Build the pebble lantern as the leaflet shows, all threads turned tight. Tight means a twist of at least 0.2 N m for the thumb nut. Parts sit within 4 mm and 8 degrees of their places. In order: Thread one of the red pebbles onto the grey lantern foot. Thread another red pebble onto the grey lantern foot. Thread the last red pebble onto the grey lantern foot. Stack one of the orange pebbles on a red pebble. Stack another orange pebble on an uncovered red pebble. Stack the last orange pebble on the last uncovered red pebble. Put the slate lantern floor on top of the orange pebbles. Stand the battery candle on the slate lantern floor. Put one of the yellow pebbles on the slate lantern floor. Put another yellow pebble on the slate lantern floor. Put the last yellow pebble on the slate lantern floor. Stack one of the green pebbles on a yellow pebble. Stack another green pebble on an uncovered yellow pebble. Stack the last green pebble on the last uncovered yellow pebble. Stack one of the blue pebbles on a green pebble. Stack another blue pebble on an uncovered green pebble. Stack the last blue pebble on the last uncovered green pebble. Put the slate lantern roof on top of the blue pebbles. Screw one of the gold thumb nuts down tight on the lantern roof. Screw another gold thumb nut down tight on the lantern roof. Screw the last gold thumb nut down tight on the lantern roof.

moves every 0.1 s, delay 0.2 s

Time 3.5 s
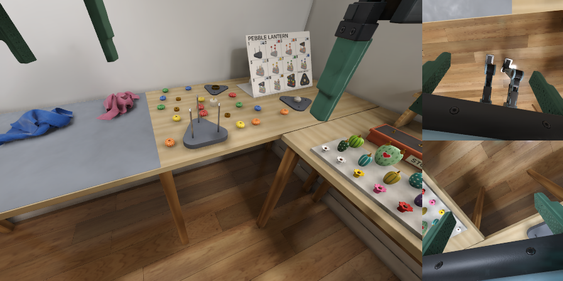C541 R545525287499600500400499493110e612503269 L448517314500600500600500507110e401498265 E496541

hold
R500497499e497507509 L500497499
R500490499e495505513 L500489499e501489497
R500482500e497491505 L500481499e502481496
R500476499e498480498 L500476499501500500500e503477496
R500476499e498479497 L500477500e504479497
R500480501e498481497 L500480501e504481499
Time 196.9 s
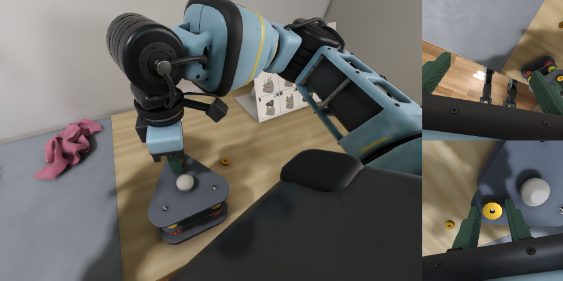C548 R483573298500600499526499403034e547533337 L406514274500600500579500562110e397495206 E462548

hold
hold
R500500500500525500466
R500500500501549500500e500493499
R500500500501557500500
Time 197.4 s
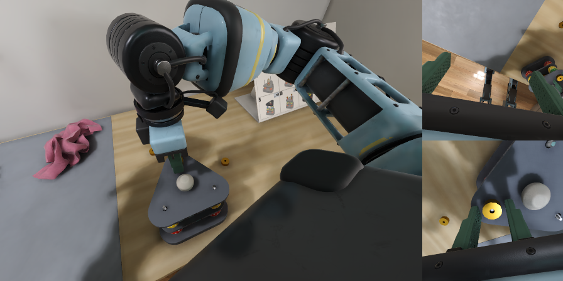C548 R483573298500600499513499401032e547533337 L406514274500600500579500562110e397495206 E462548

R500500499500558500500e503491499
R500500499500558500500
R500500499500557500500e503490499
R500500499500557500500
R500500499500558500500
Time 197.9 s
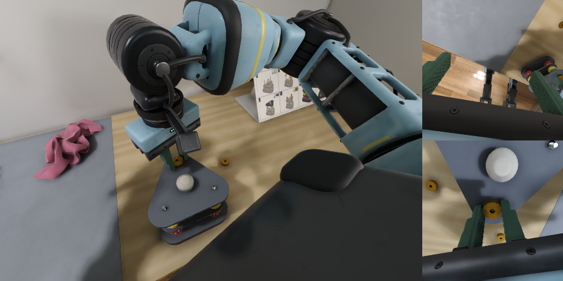C548 R483574298500600500418500443024e548528336 L406515274500600500579500562110e397495206 E462548

R500500499501557500500e502491499
R500500499501558500500
R499500499500557500500e502489498
R499500499500557500500
R499500499500557500500
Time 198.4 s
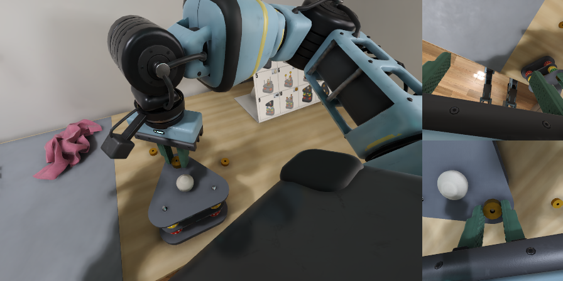C548 R483574298500600500407500538024e549524336 L406515274500600500579500561110e397495206 E462548

R499500499500558501500e502492498
R499500499501558501500
R499500500501558500500e501489497
R499500500501558500500
R499500500501558501500e501488496
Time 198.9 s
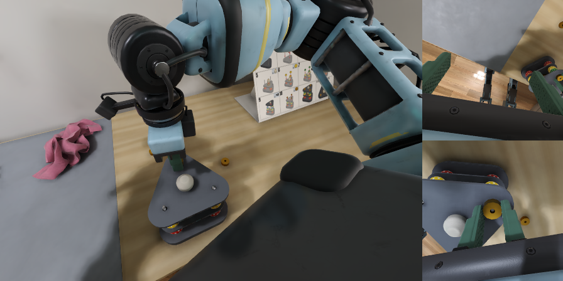C548 R483574298501600500490501600024e550519335 L406514274500600500579500562110e397495206 E462548

R499500500501557501500
R499500500501557500500e501487496
R499500501501557500500
R499500501501558500500
R499500501501558500500e500486494
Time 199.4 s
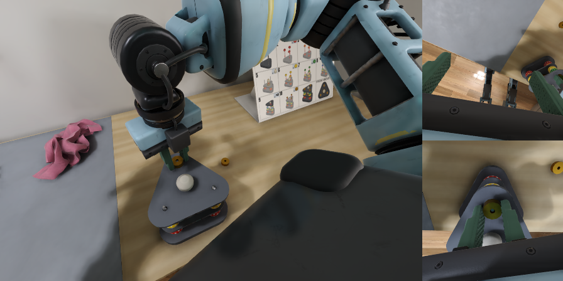C548 R483574298500600499589500545024e551512332 L406514274500600500579500561110e397495207 E462548

R500500501501558500500
R500500501501558500500
R500500501501554500500e499486493
R500500501500533500500
R500500501500511500500
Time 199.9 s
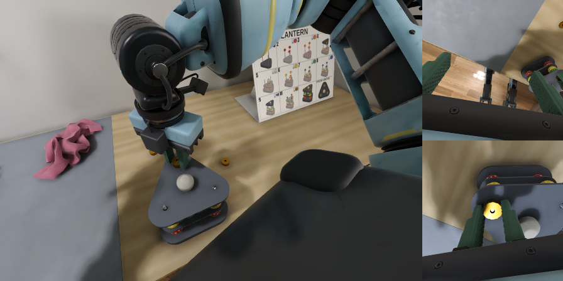C548 R483574298500600500582500442024e551505329 L406514274500600500579500562110e397495206 E462548

hold
hold
R500500501500500500510
hold
hold
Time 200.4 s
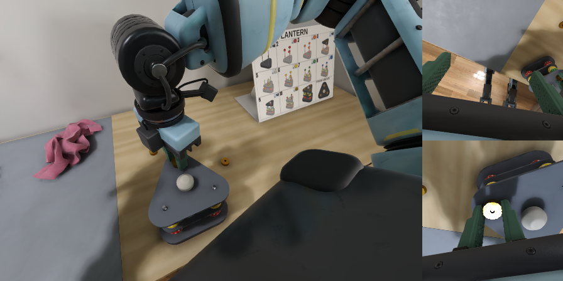C548 R483574298500600499575500434024e551504329 L406514274500600500579500561110e397495207 E462548

hold
R500500500500496500500
R500500500500476500500
R500500500500454500500
R500501500500444499500e498511505
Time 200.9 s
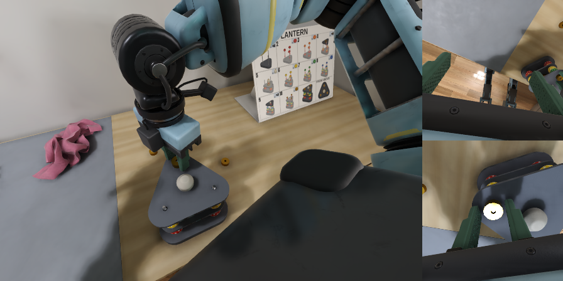C548 R483574298500600499584500446034e552505330 L406514274500600500579500562110e397495207 E462548

R500501500500444500500
R500500499500444500500
R501500500500443500500
R500500500500443500500e499511504
R499500500500444500500
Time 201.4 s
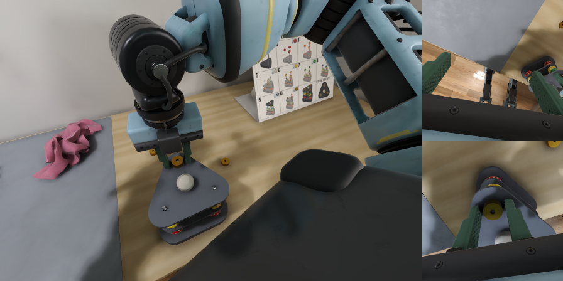C548 R483574298500600500587500549034e551513333 L406514274500600500579500562110e397495206 E462548

R500500499500443499500e498509503
R500500500499443499500
R500500500499444500500e500509503
R500500500499443500500
R500500500500443500500
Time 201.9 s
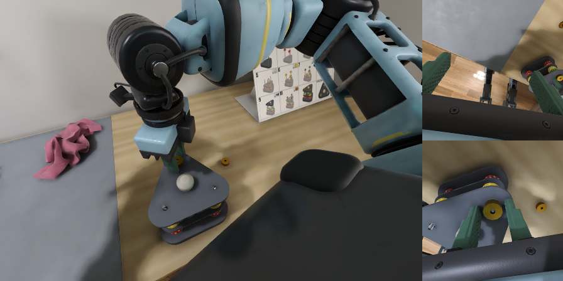C548 R483574298500600499498501600034e550518334 L406514274500600500579500561110e397495206 E462548

R500501500500444500500e498509502
R500500500500443500500
R500500500499443500500
R500501500499443500500e498508501
R500500500500443500500
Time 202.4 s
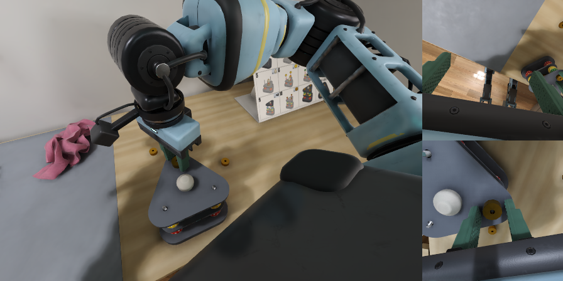C548 R483574298500600500411500545034e549524336 L406515274500600500579500562110e397495206 E462548

R500499499500443500500
R500500499500443500500
R500501500500443500500e498508501
R500500500500443499500
R500500500500443499500e498506501
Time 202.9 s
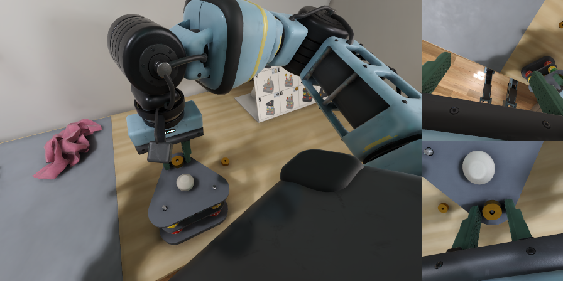C548 R483574298500600500419500442034e549529337 L406514274500600500579500561110e397495206 E462548

R500500500499447500500
R500500500499468500500
R500500500500488500500
hold
hold
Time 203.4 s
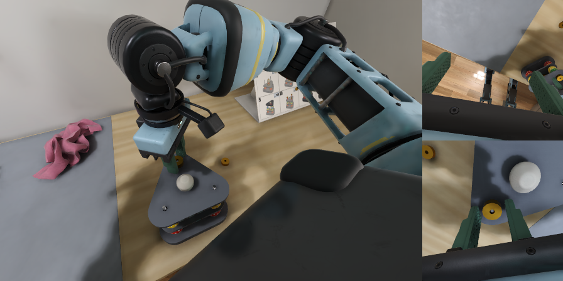C548 R483574298500600499478499402034e548531337 L406514274500600500579500562110e397495206 E462548

R500500500500501500466
hold
hold
hold
R500500499500504500500
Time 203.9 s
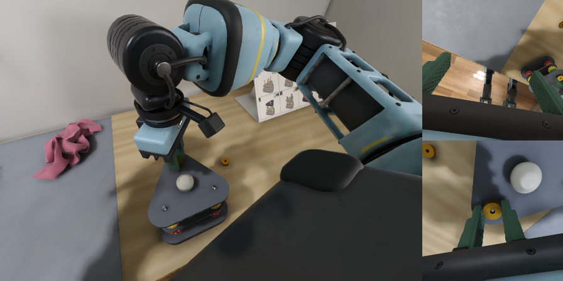C548 R483574298500600500478500402024e548531337 L406514274500600500579500562110e397495206 E462548

R500500499500524500500
R500500499500544500500e503493499
R500500500500554500500
R500500500500556500500e501490498
R500500500501556500500
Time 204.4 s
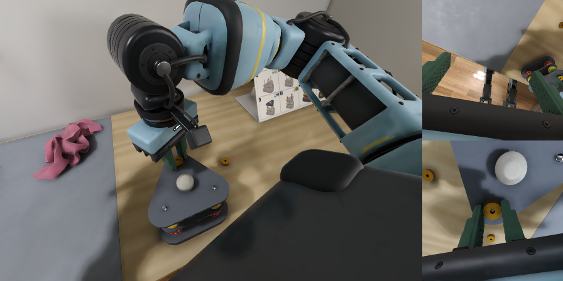C548 R483574298500600500437500422024e548530337 L406514274500600500579500562110e397495206 E462548

R500500499501556500500
R500500499501556500500e500491498
R500500500500556500500
R500500500500556500500e502490498
R499500500500556500500
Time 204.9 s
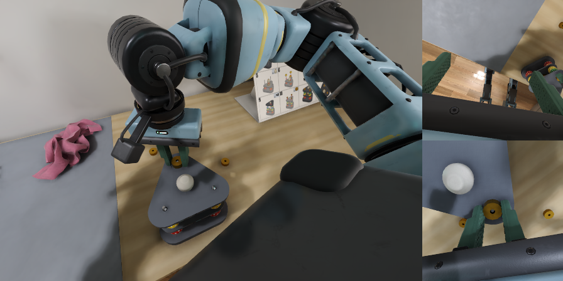C548 R483574298500600500402500518024e549525336 L406514274500600500579500562110e397495206 E462548

R499500500500556500500
R499500500501556500500e500489497
R500500500501556500500
R500501500501556500500
R499501500501557500500e501488497
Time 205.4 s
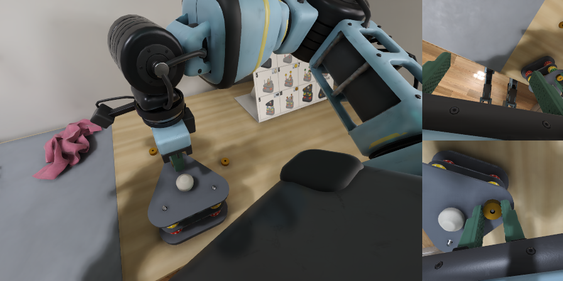C548 R483574298501600499478501598024e550519335 L406514274500600500579500562110e397495206 E462548

R499501500501556500500
R499501500501556500500
R500501500501556500500e501489496
R500501500501557500500
R500501500501556500500
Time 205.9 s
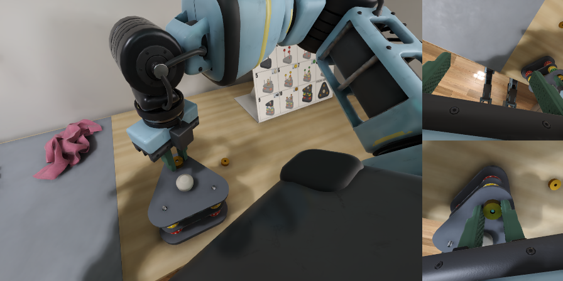C548 R483574298500600499575500566024e551514333 L406515274500600500579500562110e397495206 E462548

R500501500501557500500e500487495
R500500500501553500500
R500500500500534500500
R500500501500513500500
R500500501500504500500
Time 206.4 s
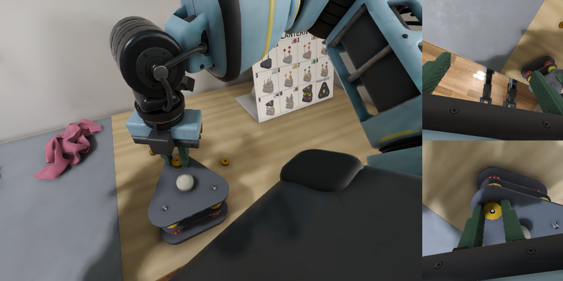C548 R483574298500600500598500482025e551508331 L406515274500600500579500561110e397495207 E462548

hold
R500500501500501500514
hold
hold
hold
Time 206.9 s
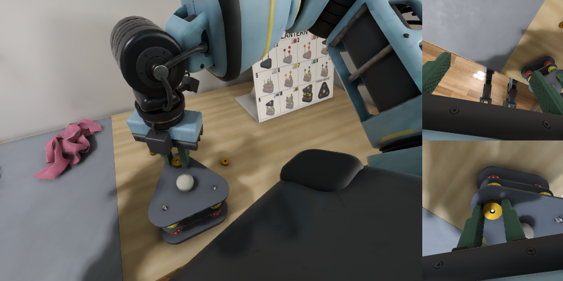C548 R483574298500600500598500479038e551508331 L406515274500600500579500562110e397495206 E462548

R500499500
R500492502500498500500
R501484506500495500500e505502501
R505482519500485500500e513512506
R508486532500473500500e519514507
R510490541500466499500
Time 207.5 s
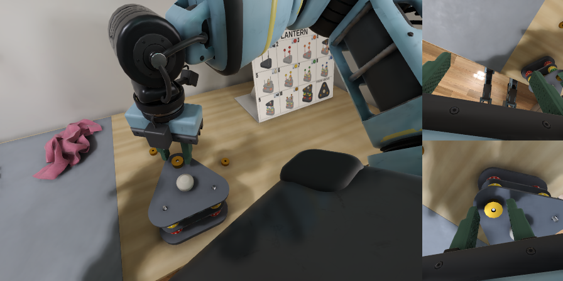C548 R483569300500600500599500486039e555510332 L406514274500600500579500562110e397495207 E462548

R511493545500463499500
R511494544500464500500
R510495540500468500500
R508496530500475500500
R505498520500482500500
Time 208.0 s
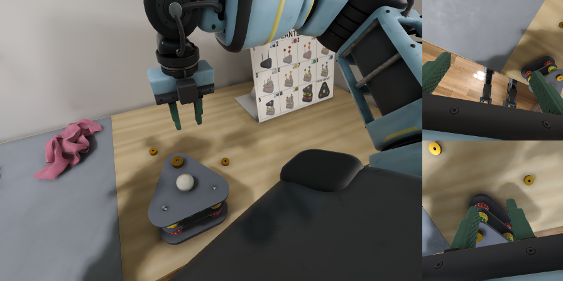C548 R489565323500600499588500547039e565517335 L406514274500600500579500561110e397495206 E462548

R502499509500491500500
hold
R500500500
hold
B499501499
B492503489
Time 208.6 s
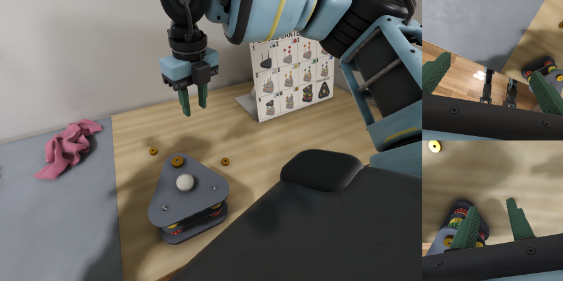C548 R491564331500600499576500565039e567519335 L406514274500600500579500562110e397495206 E462548

B480507472
B471510459
R502498497501500500500 B469511457
B476508468
B489504486
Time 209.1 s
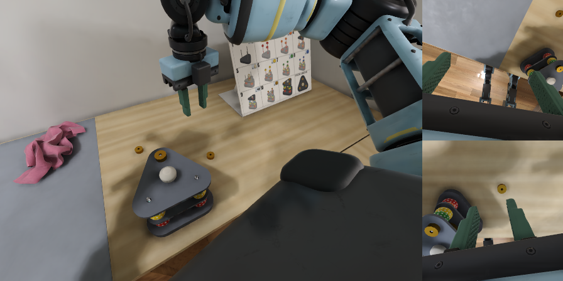C548 R491564331500600500576500565039e566519335 L406514274500600500579500561110e397495207 E462548

hold
hold
hold
hold
R501499499
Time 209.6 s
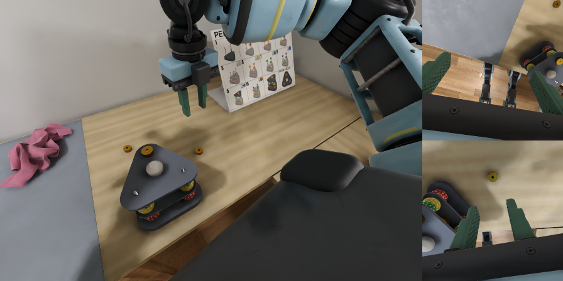C549 R491564330500600500576500565039e567519335 L406515274500600500579500562110e397495206 E462548

hold
hold
hold
hold
R502507500500485500500
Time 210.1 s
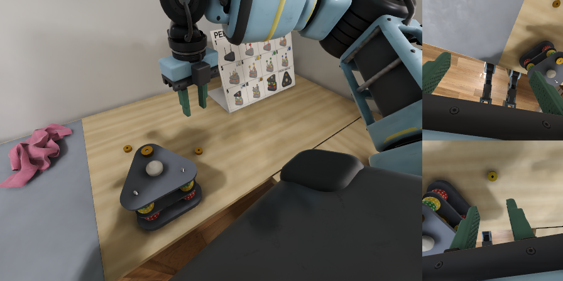C548 R491564331500600500576500565039e567519335 L406514274500600500579500561110e397495206 E462548

R504517501500470500500
R505533501499462500500
R506545501499459500500
R506550501499459500500e507522503
R505548501500461500500
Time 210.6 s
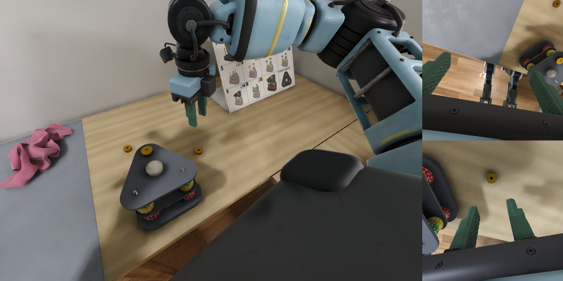C548 R493577331500600499532500595039e569527337 L406514274500600500579500562110e397495206 E462548

R505537500500468500500
R503523500500478501500
R502512500500488501500
hold
R500500500
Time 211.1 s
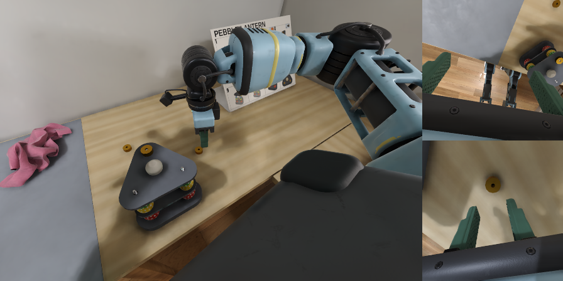C548 R495593331500600499481501598039e572534337 L407513274500600500579500562110e398495206 E462548

hold
R499501500
R496508501
R492516501
R490522501500501499500
R490524501500502500500
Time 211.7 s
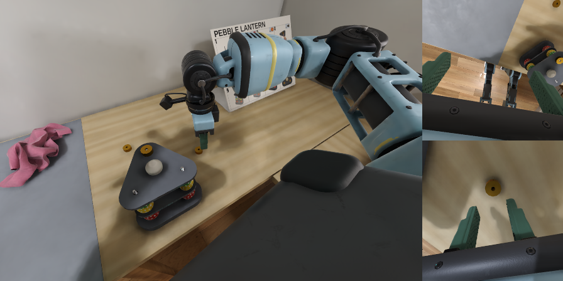C548 R493597331500600499481501598039e570536338 L407513274500600500579500562110e398495207 E462548

R494521500
R499514500
R501507500
hold
hold
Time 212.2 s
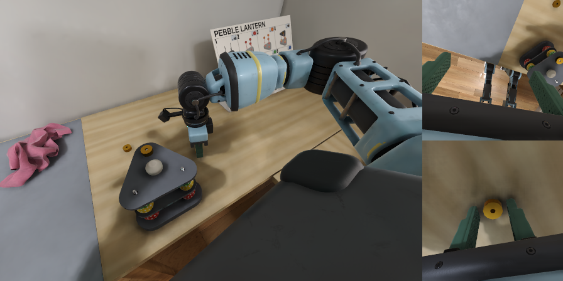C548 R491606331500600499483501598039e566540338 L407513274500600500579500562110e398495206 E462548

hold
R500500500500500500462
hold
hold
hold
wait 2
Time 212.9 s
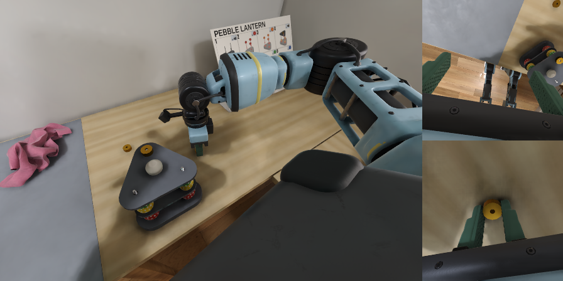C548 R491606331500600499483501598024e567540338 L407513274500600500579500562110e398495207 E462548

R499494500500499500500
R499485499
R499473498500495500500
R499461495500488500500e501481499
R498453492500482500500e498477499
R497449490500478499500e496477497 Le500498500
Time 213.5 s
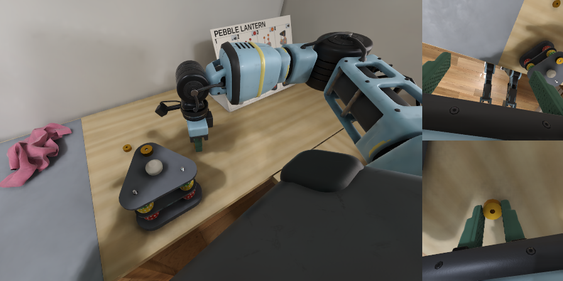C548 R490594330499600500473500596024e567535338 L407513273500600500579500562110e398494206 E462548

R496449489499474499500e495476497
R496451487499469500500
R496456485500465500500
R496466483500462500500
R495476482499461500500
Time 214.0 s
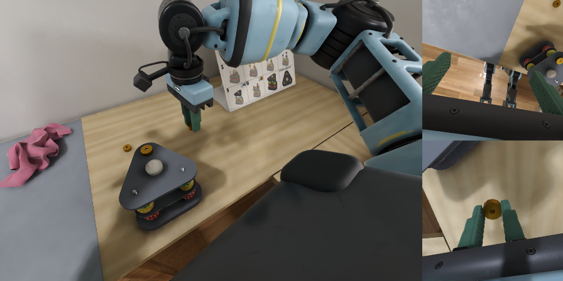C548 R489568323500600500428500569024e564523336 L407513274500600500579500562110e398494206 E462548

R495484482499460500500
R495490482500460500500e489496499
R495495482500460500500e489497499
R495498482500459500500e489501500
R495501482499459500500e488503500
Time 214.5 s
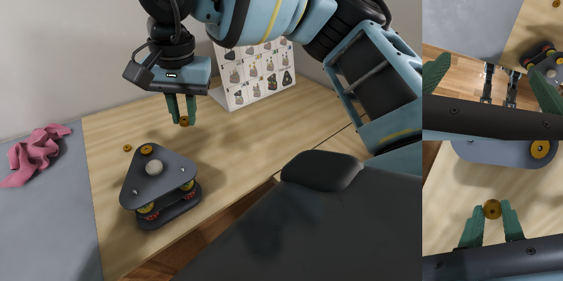C548 R486560314500600499400500499024e558521336 L407513274500600500579500561110e398495206 E462548

R495501482499460500500
R495502482500460500500
R495504481500459500500
R495506482500459500500
R496507482500459500500e489505500
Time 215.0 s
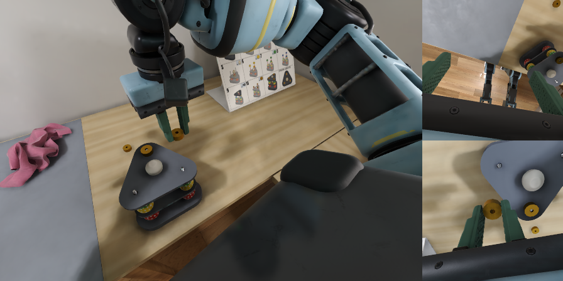C548 R483561303500600499430500429024e550524336 L407513274500600500579500562110e398495206 E462548

R496509481499459501500
R496510483499463500500
R496509486500468500500
R497506491500479500500
R499503496500490500500
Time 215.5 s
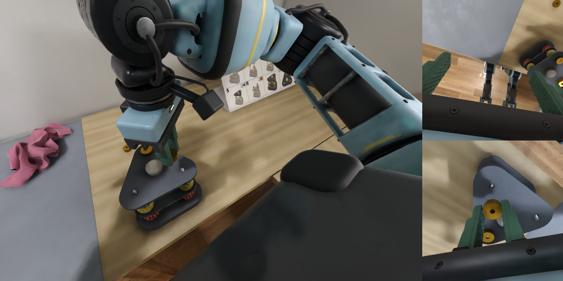C548 R481565294500600499494499400024e543528336 L407513274500600500579500562110e398495206 E462548

R500501499
hold
hold
R507501501
R513503501
R513505501
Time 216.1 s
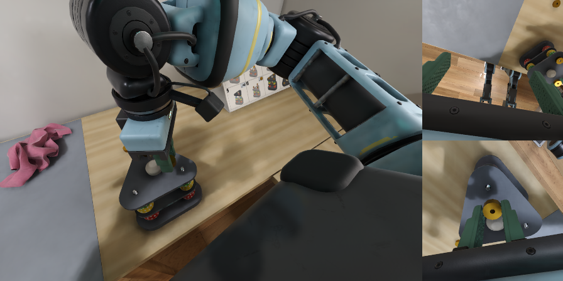C548 R481566293500600499503499400024e543530336 L407513274500600500579500562110e398495206 E462548

R509507501
R504506500
R501505500
hold
hold
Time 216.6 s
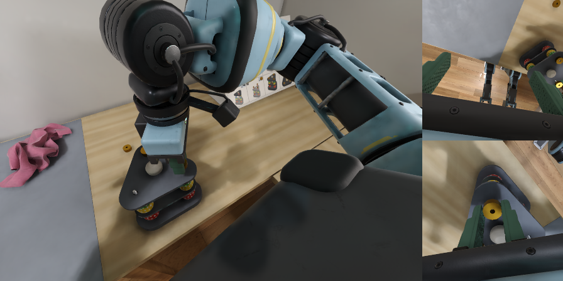C548 R486569293500600499503499400024e547532337 L407513274500600500579500562110e398495206 E462548

hold
R500501500
R501503500
R501504500
R500504500e501499500
R500504500
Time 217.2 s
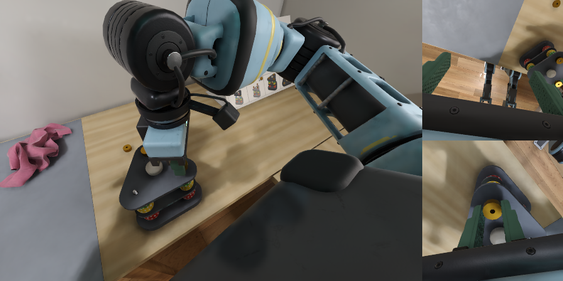C548 R486571294500600499503499400024e547533337 L407513274500600500579500562110e398495206 E462548

R500503500
R500502500
hold
hold
R500500500500525500500
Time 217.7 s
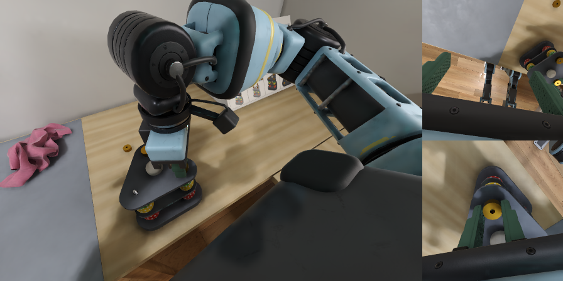C548 R486572294500600499503499400024e548532337 L407513274500600500579500562110e398495206 E462548

R500500500500550500500e503492500
R500500500500558500500
R500500500500558500500e502489498
R500500500500559500500
R500500500500559500500
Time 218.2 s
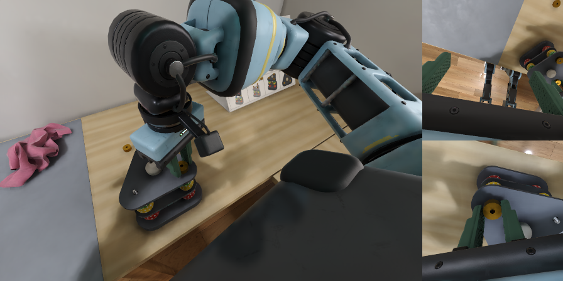C548 R486572294500600499429499429024e549529337 L407513274500600500579500561110e398494206 E462548

R500500500500558499500e502489498
R500500500500559499500
R500500500500559499500
R500500500501559499500e502488498
R500500500501559499500
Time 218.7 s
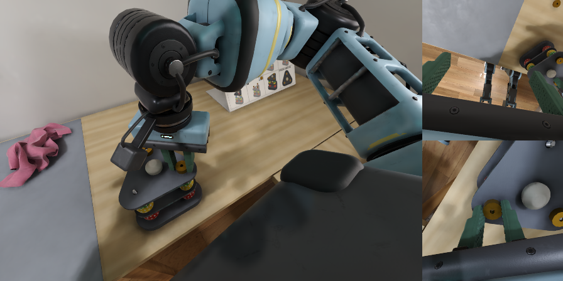C548 R486572294500600499406500533024e550523336 L407513273500600500579500562110e398494206 E462548

R500500500500558500500e502489497
R500500500500559500500
R499500500500560500500e501487496
R499500500500559500500
R499500500500558500500
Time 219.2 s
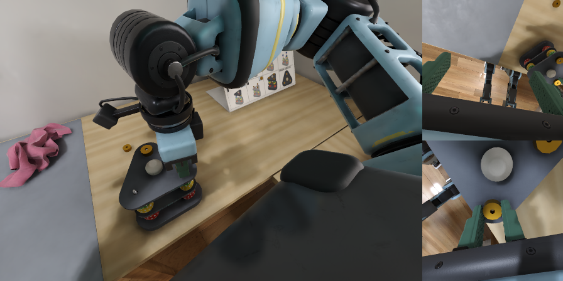C548 R486572293500600499489501599024e551517334 L407513274500600500579500561110e398494206 E462548

R500500501500558500500e502487495
R500500501500559499500
R500499501501559499500
R500499501501559500500e501485494
R500499501501559500500
